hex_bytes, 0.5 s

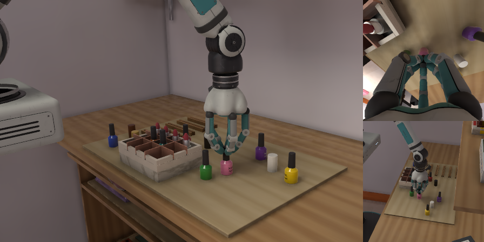R 92 331 832, 0 100 0, 75 0 -66, 14, tips 0 -16 146, 15 -5 147, 9 12 147, -9 12 147, -15 -5 146. Base. Camera 1270, -1 30 95, 100 5 0

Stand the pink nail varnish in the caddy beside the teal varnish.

7F27D5775800800800FFF8008677B976B83D79179A77B78586077D78689E835791800800800
